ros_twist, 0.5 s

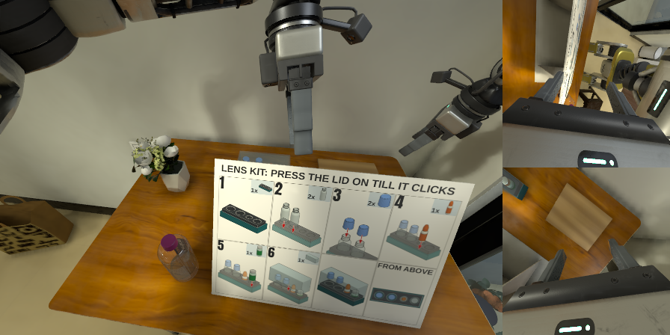R 555 -384 187, 25 24 -94, 71 -71 0, 80. L 355 -49 333, -50 -14 -86, -87 7 49, 80. Base. Camera 121 5 506, 71 4 -70, 6 -100 0

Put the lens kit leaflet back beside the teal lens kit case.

right_twist: {linear: {x: 0.000, y: 0.000, z: 0.000}, angular: {x: 0.00, y: 0.00, z: 0.00}}
right_gripper: {position: 0.080}
left_twist: {linear: {x: -0.013, y: 0.021, z: 0.012}, angular: {x: 0.00, y: 0.00, z: 0.00}}
left_gripper: {position: 0.080}
cmd_vel: {linear: {x: 0.000, y: 0.000}, angular: {z: 0.000}}
